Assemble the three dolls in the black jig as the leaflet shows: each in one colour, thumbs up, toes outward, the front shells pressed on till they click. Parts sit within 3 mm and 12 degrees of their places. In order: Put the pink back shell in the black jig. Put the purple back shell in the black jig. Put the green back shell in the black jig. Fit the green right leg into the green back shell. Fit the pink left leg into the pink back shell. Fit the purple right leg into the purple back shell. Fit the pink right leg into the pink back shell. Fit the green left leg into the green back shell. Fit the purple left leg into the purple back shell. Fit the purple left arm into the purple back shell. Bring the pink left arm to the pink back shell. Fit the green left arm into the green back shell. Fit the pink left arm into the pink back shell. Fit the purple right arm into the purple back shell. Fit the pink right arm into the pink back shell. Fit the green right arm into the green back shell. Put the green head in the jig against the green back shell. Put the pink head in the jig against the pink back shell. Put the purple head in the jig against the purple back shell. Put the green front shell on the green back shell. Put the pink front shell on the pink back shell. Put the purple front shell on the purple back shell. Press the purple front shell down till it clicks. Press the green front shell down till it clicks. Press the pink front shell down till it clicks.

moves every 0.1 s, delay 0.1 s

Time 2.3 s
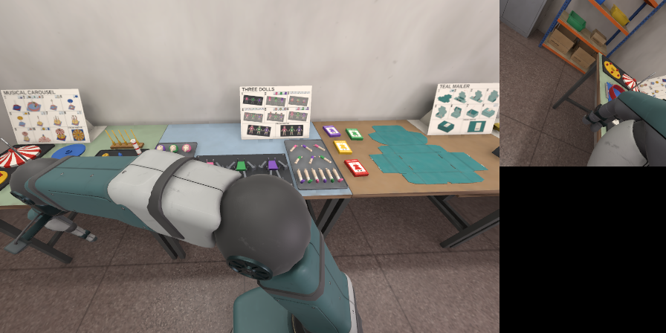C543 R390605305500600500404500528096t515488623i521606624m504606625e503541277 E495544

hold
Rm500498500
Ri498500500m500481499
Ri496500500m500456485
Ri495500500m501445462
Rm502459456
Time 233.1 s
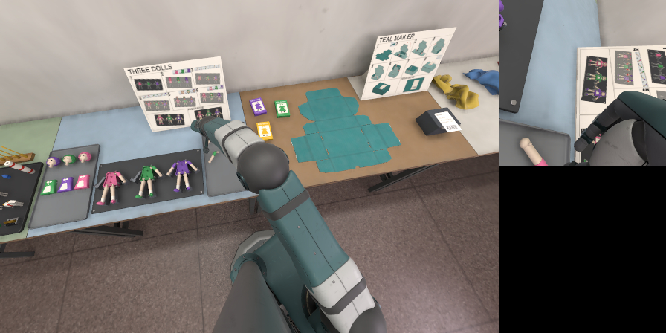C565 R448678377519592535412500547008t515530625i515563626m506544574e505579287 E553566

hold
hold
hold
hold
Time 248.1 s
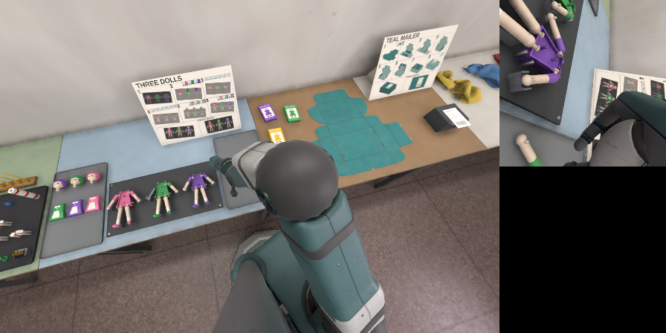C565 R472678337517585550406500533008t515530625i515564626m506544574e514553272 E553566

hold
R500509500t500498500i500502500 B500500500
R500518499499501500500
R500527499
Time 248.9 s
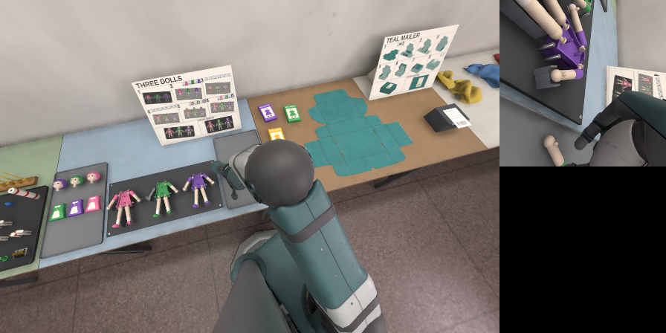C565 R472692337518586549406500534011t515528625i515565626m506544574e509563279 E553566

R500510499
hold
hold
R500501500
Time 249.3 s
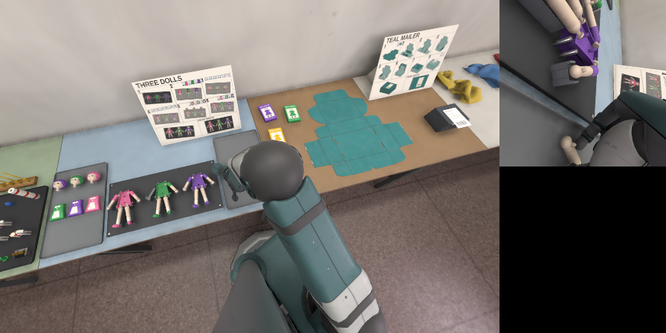C565 R472695337518585549406500534011t515528625i515565626m506544574e508565280 E553566

hold
Rt500506500i500494500
hold
Rt500506500i500493500
Rt500505500i501492500
Rt500501500i501496499
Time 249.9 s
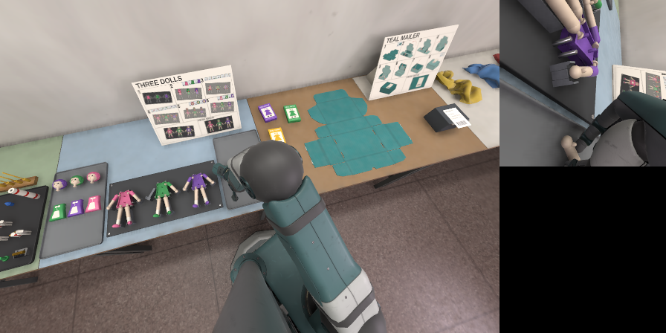C565 R472695337518585549406500534004t515533625i515561627m506544574e508565281 E553566

Rt500505498i501493497m500500499
Rt501508497i502492496m501500497
Rt501510497i501491497
R500500500m500500497
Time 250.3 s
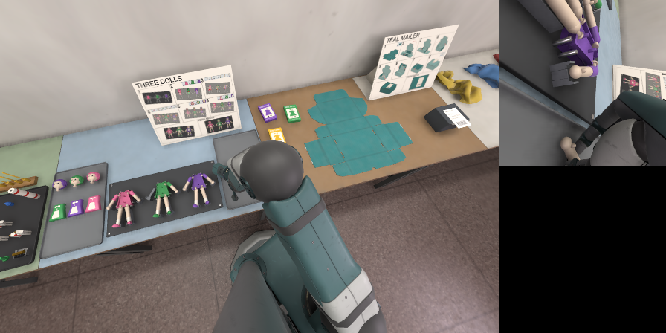C565 R472695337518585549406500534003t515534624i516559626m506544573e508566281 E553566

R500497500t501508498m500500497
R500492500t501507498i501492498m500500497
R500482500500500500500t501505499i501494499m500500497
R498473500
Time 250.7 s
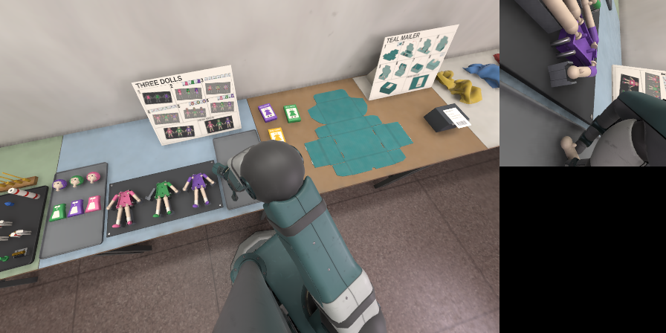C565 R472693337518586549406500534003t515534624i516559626m507544569e509563279 E553566

R489469500500498500500
R477469501500496500500t501507498
R464473500500494500500
R454478499499493499500
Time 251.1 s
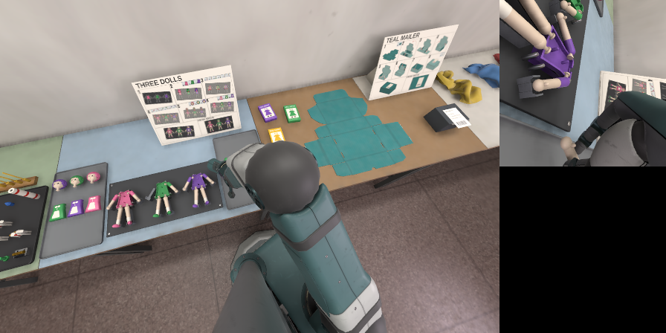C565 R465681338516585550405500531003t515534625i516559626m506544568e510556273 E553566

R450480497500492499500
R451482496500492500500
R460486495500494500500
R471491495500496500500
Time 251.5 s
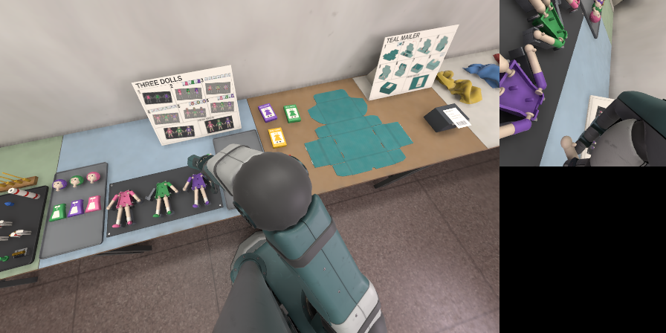C565 R446673337511585551402501520003t515534625i516559626m506544568e505556269 E553566

R485495496
hold
R499499499
R499500499500500500500
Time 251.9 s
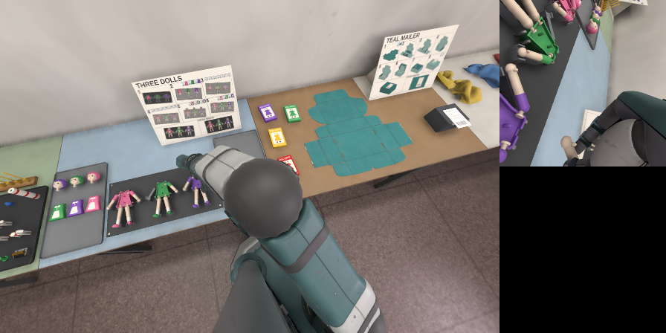C565 R441672336510586551402501517003t515534625i516559626m506544568e504556268 E553566

hold
B494500499
B484500496
B472500494
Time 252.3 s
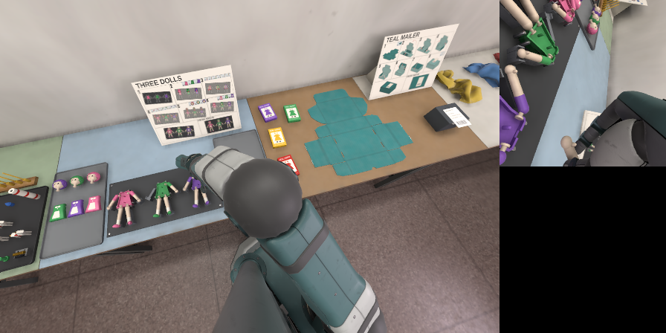C565 R440672335510586551402501517003t515534625i516559626m506544568e503556267 E553566

B461500493
B451500491
B443500488
B436501486
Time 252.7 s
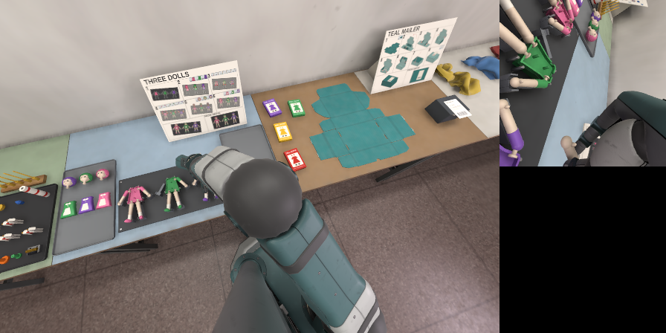C565 R440672335510586551402501517003t515534625i516559626m506544568e503556268 E553566

B432501485
B430501485
B430501485
B432501485
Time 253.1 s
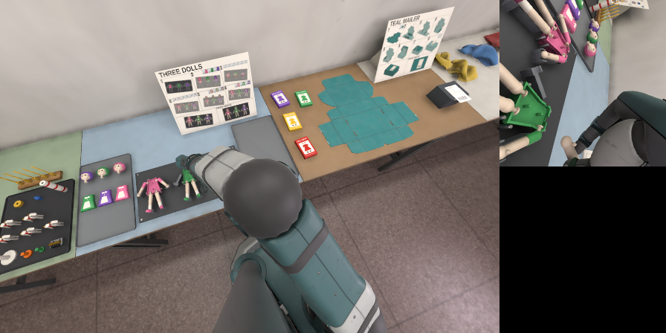C565 R440672335510586551402501517003t515534625i516559626m506544568e504556268 E553566

B436501486
B443501488
B452500489
B461500492
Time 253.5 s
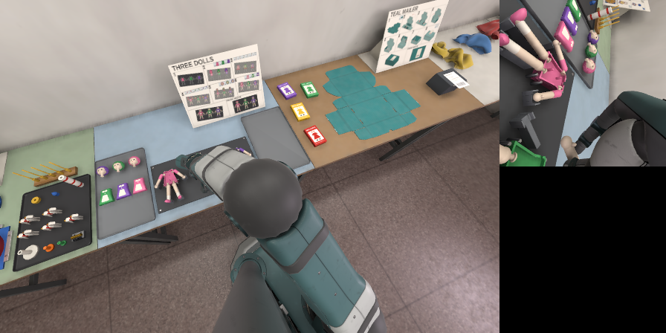C565 R441672336510586551402501517003t515534625i516559626m506544568e504556268 E553566

B472500493
B484500495
hold
hold
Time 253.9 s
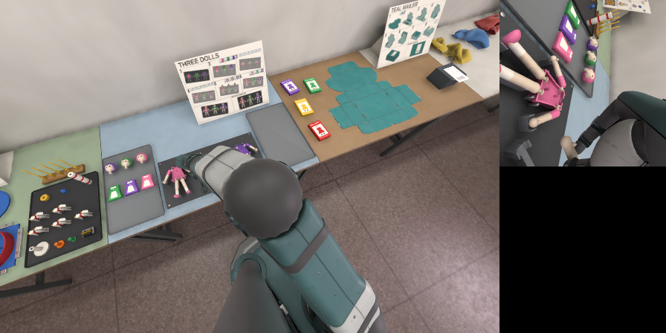C565 R440672336510586551402501517003t515534625i516559626m506544568e504556268 E553566

hold
hold
hold
hold
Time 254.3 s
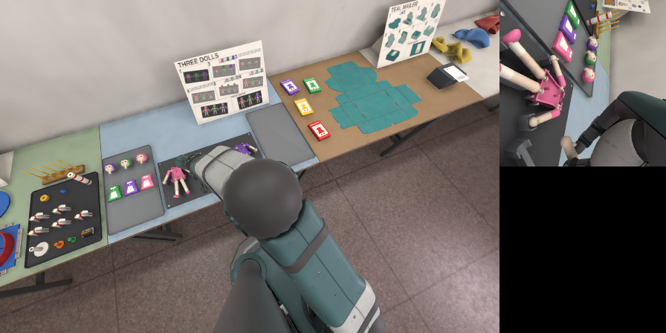C565 R440672335510586551402501517003t515534625i516559626m506544568e504556268 E553566

R502505502
R503512504501501501500
R503520506501502502500
R503524507501502502500
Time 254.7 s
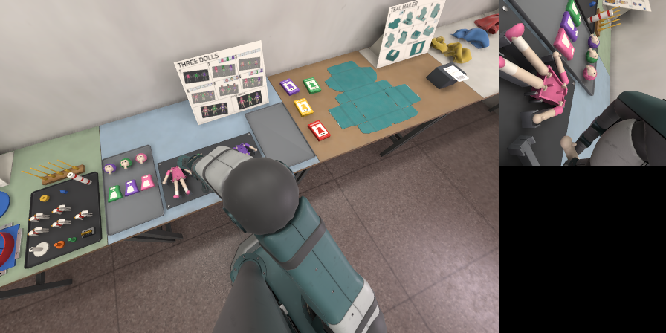C565 R441676337510585551402500519003t515534625i516559626m506544568e503559270 E553566

R502524505
R501521502
R501515500
R501511499
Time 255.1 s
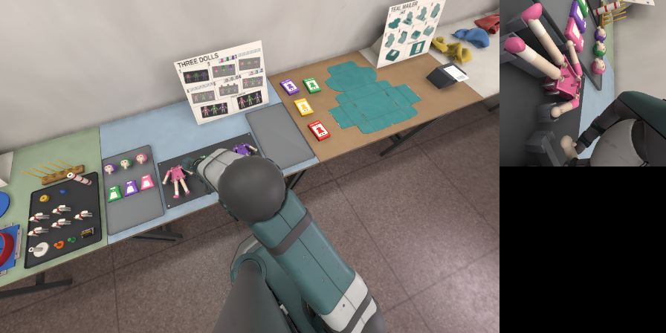C565 R442685338509585552402499520003t515534625i516559626m506544568e500565273 E553566

R500505499
hold
hold
hold
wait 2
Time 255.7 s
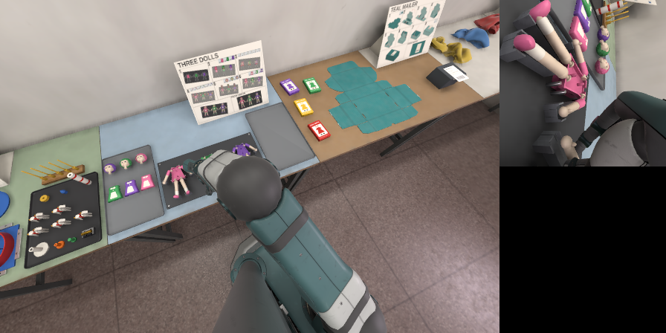C565 R442686338509585552402499520003t515534625i516559626m506544568e500566274 E553566

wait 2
R499502500
R499503500
R499505499
R500506500
R500506500500500499500
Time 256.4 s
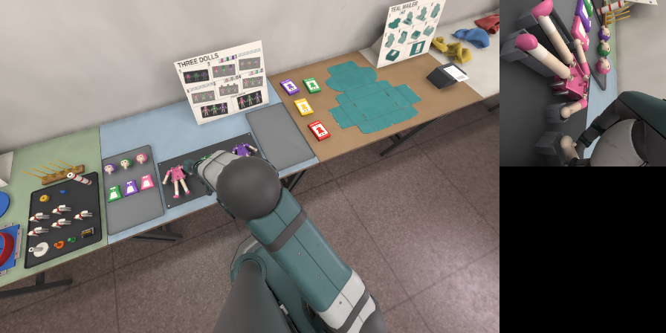C565 R441688338509585552402499519003t515534625i516559626m506544568e499568274 E553566

R500504500
R500502499500500500500
R500500499t501505499i501493498
hold
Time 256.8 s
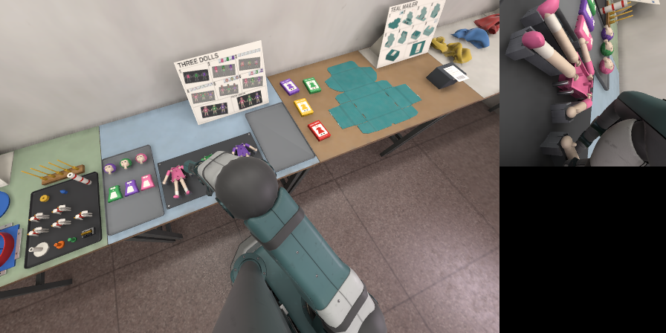C565 R441689338510585551402499519003t515534625i516559626m506544568e498568275 E553566

hold
Rt501505499i501495499
Rt500502500i500499500
Rt500499500i500501500
Rt500497500i500503500
Rt500495499i499505499
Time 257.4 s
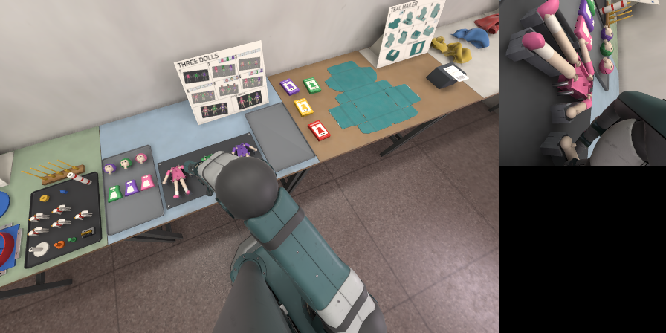C565 R441689338510585551402499519005t515532625i516560627m506544568e499568275 E553566

hold
R500500500t500499500m500500502
Rt500501500i500501500
Rt500502500m500500502
Rm500500502
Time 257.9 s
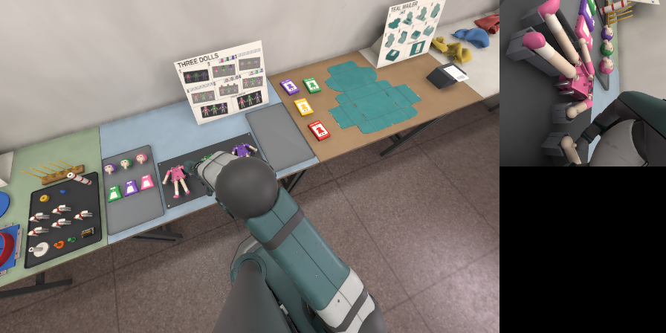C565 R441689338510585551402499519009t515530624i515564626m506544570e498568275 E553566

R500499500i500499500m500500502
R500496500m500500502
R500491500m500500502
R500482500m500500502
R500474500m500500502
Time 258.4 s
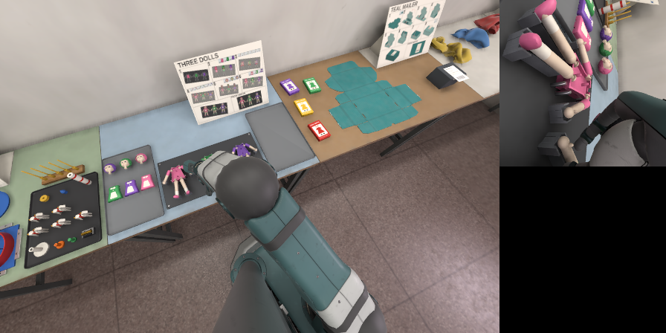C565 R441687338509585551402499519008t515530624i515563626m507544572e500566274 E553566

R500473500
R501478499m500500501
R500487500
hold
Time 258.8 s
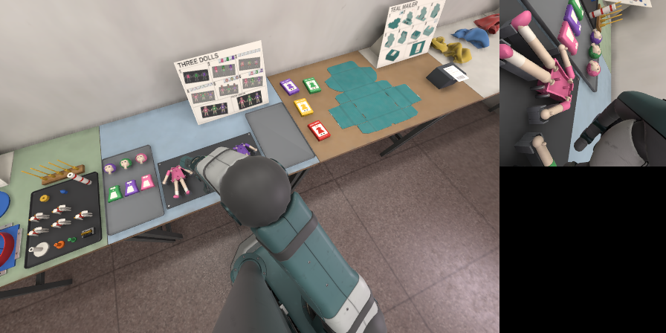C565 R441677338509585552402499519008t515530624i515563626m507544574e502560271 E553566

hold
hold
R503500504498503501500t500489500i500511499
R506499509496507503500t500481500i500519499
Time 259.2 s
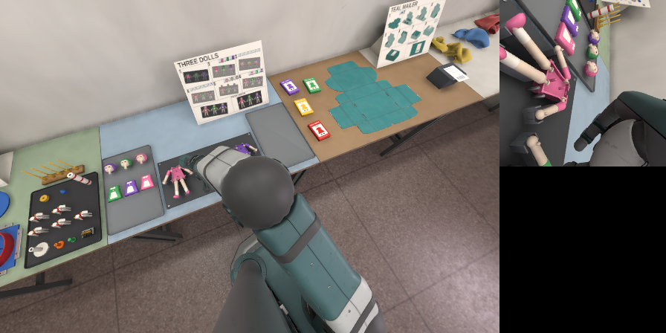C565 R441677338509585551402499519008t515530624i515563626m507544574e502560271 E553566

R511499517494512507500i500517500
R515498524492517509500
R521498531490522512500
R525498536488526514500t500499500
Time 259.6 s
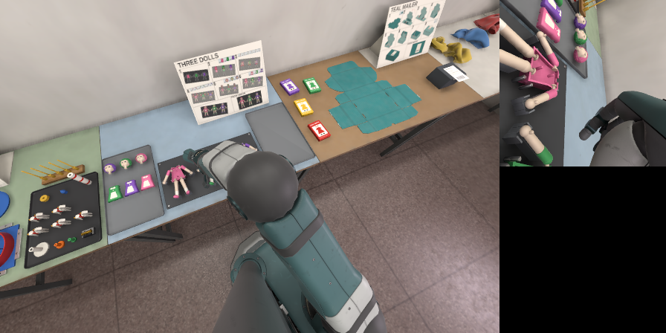C565 R446676345510591541408493538036t515512624i515582626m507544574e506561275 E553566

R528499537488528516500
R530498537488528516500
R531498536489528516500
R533498535490527517500
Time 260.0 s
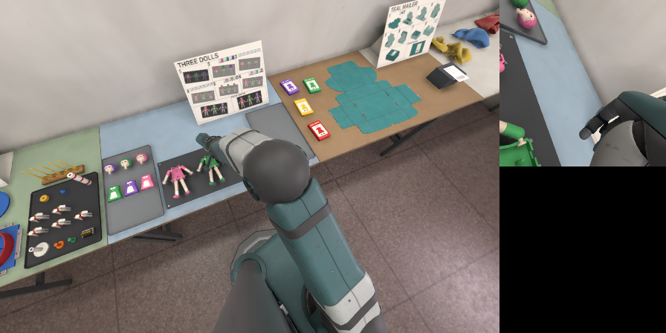C565 R456676360501598521433485572036t515511624i515582626m507544574e512563281 E553566

R535499534491527517500
R536498534491528517500
R537499533491528518500
R538499532492528518500
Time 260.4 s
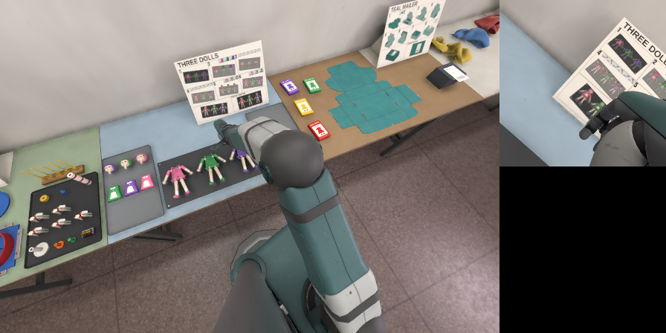C565 R469675373483598510470485594036t515511624i515582626m507544574e519566287 E553566

R540500530492527518500
R540499528493526517500
R538500524494524516500
R532500521496520514500
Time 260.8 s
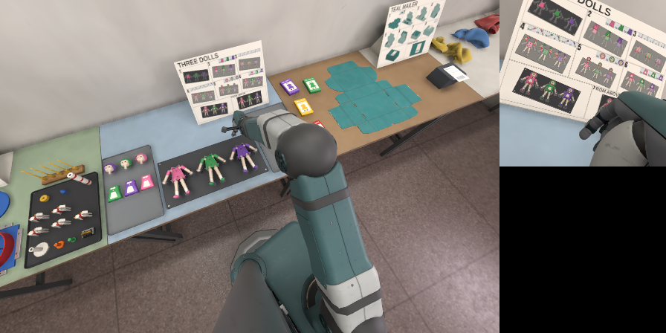C565 R483675385462592510510493599036t515512624i515582626m507544574e526569292 E553566

R524500515497515510500
R517500509498510506500
R509499504499505503500
R504500502
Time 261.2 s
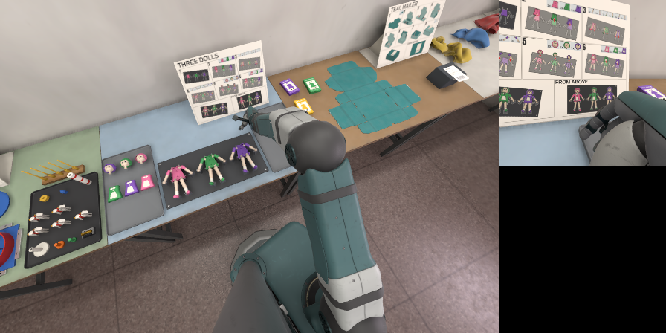C565 R492675390453587514529500596036t515512624i515582626m507544574e529570293 E553566

hold
R501500500
hold
B495500497
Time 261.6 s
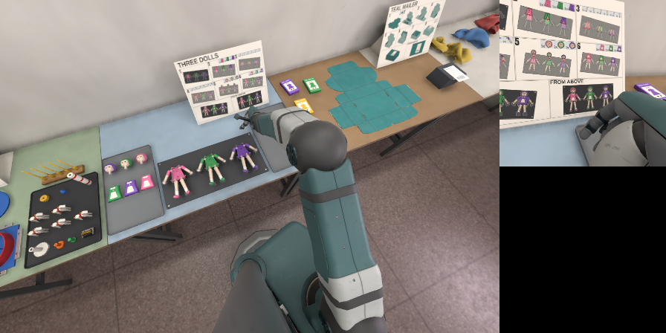C565 R492675391452587515530500595036t515512624i515582626m507544574e529570294 E553566

B485500491
B474500482
B464501474
R501500499 B455501467
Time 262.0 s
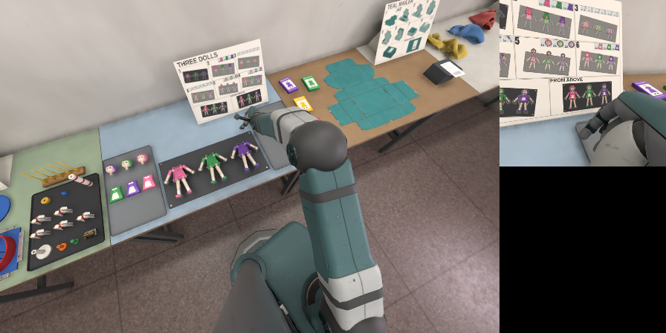C565 R492675391452587514530500595036t515512624i515582626m507544574e529570294 E553566

R502500500 B446502462
B439502458
B433503454
B430503452
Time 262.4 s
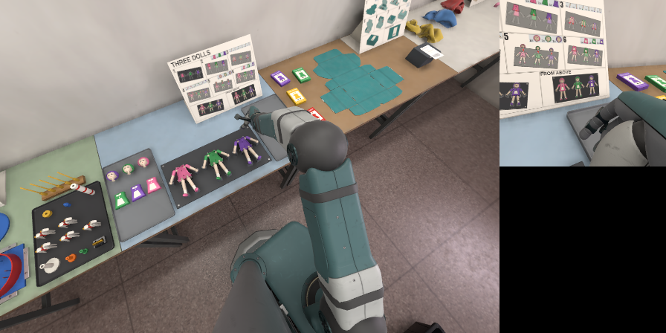C565 R492675391453587515530500595036t515512624i515582626m507544574e529570294 E553566

B427504450
B428503451
B429503453
B432503454
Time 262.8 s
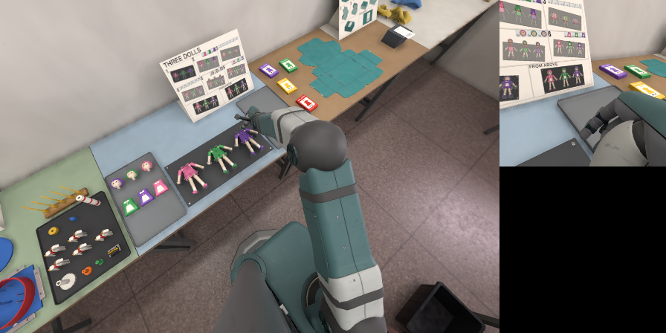C565 R492675391453587515530500595036t515512624i515582626m507544574e529570294 E553566

B437503456
B444502462
B451502468
B460501474
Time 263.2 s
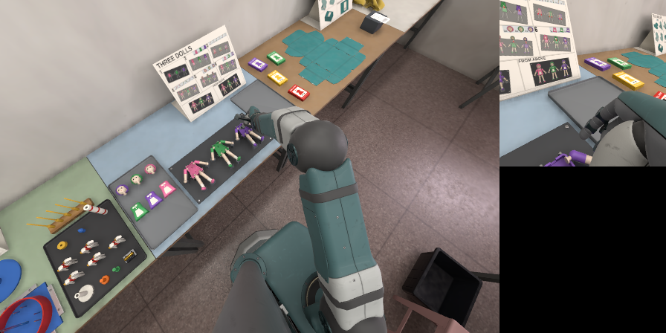C565 R493675391453587515530500595036t515512624i515582626m507544574e530570294 E553566

B470501480
R500500500 B481501488
R500500500 B491501494
B495501499
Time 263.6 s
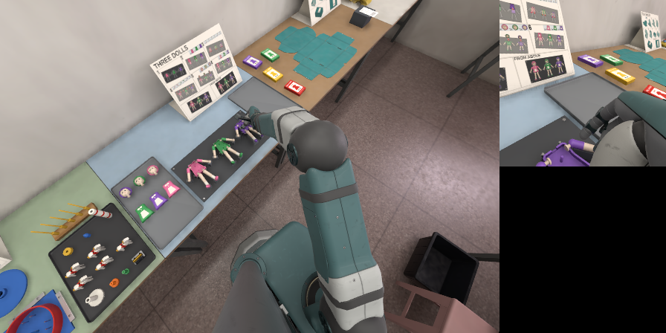C565 R492675391453587515530500595036t515512624i515582626m507544574e529570294 E553566

B491501500
B482501500
B473501500
B466500501
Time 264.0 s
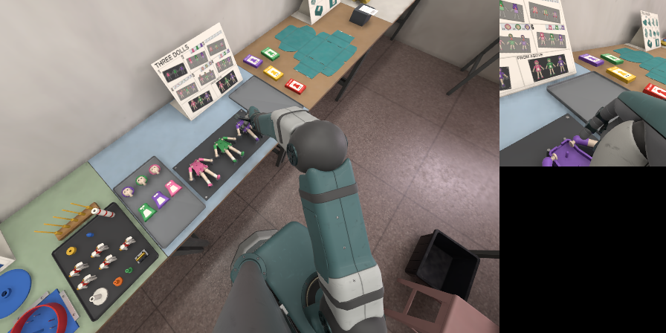C565 R492675390452587514530500595036t515512624i515582626m507544574e529570293 E553566

R500500500 B458500501
B452500500
B446500498
B441500498
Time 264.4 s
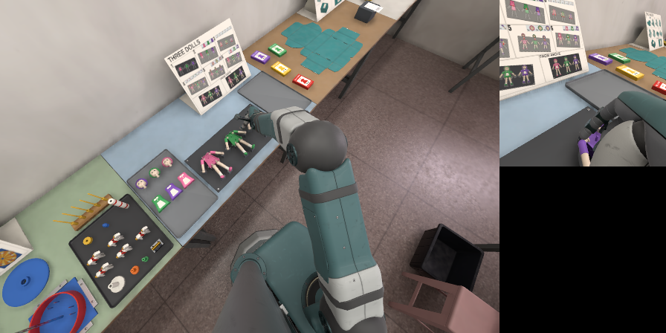C565 R492675391452587514530500595036t515512624i515582626m507544574e529570294 E553566

B435500498
B431501497
B428501497
B426500497
